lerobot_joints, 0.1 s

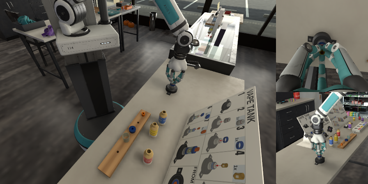R joints -52 47 92 0 42 149, 422 456 955, 0 0 -100, -14 -99 0, 10, tips 0 -13 146, 13 -4 146, 8 10 147, -8 10 147, -12 -4 146. Torso joints 803. Camera 904 21 1434, -67 29 -69, 38 92 1
{"j1.pos": -51.5, "j2.pos": 46.6, "j3.pos": 91.8, "j4.pos": 0.1, "j5.pos": 41.7, "j6.pos": 149.2, "grip.pos": 6, "thumb_x.pos": 0.0, "thumb_y.pos": -13.4, "thumb_z.pos": 146.4, "index_x.pos": 13.2, "index_y.pos": -3.8, "index_z.pos": 146.1, "middle_x.pos": 7.7, "middle_y.pos": 10.4, "middle_z.pos": 147.0, "ring_x.pos": -7.6, "ring_y.pos": 10.3, "ring_z.pos": 146.6, "little_x.pos": -12.3, "little_y.pos": -4.0, "little_z.pos": 145.9, "t1.pos": 803.4}

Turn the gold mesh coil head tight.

{"j1.pos": -51.5, "j2.pos": 46.5, "j3.pos": 92.1, "j4.pos": 0.2, "j5.pos": 41.1, "j6.pos": 165.6, "grip.pos": 0, "thumb_x.pos": 0.0, "thumb_y.pos": -2.6, "thumb_z.pos": 139.7, "index_x.pos": -0.8, "index_y.pos": 0.2, "index_z.pos": 138.1, "middle_x.pos": -2.9, "middle_y.pos": -2.7, "middle_z.pos": 137.5, "ring_x.pos": 3.4, "ring_y.pos": -1.7, "ring_z.pos": 137.6, "little_x.pos": 1.2, "little_y.pos": 0.1, "little_z.pos": 137.3, "t1.pos": 803.4}
